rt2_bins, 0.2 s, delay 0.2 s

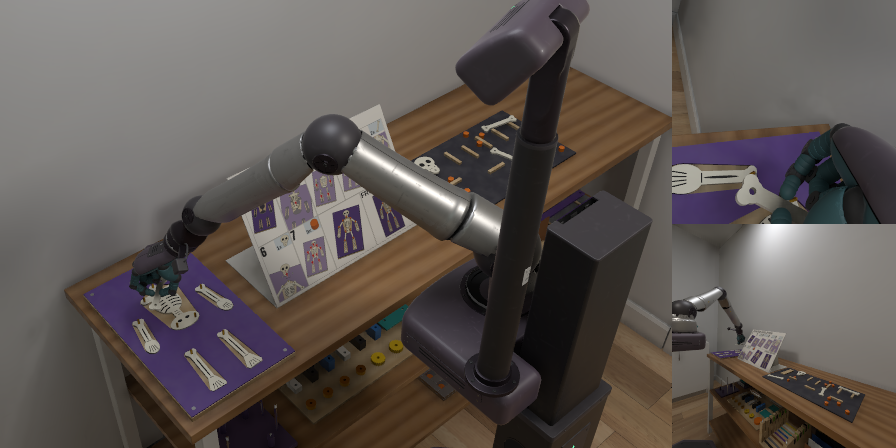R 593 411 85, -1 0 -100, 69 72 -1, 2, tips 18 34 107, 19 56 108, 6 46 62, -10 43 56, -22 42 51. Base. Camera -570 926 1364, 57 -49 -66, -65 -76 0

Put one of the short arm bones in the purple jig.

0 131 130 117 128 128 128 254 128 128 128 128 128 128 128 128 128 128 128 128 128 128 128 128 128 128
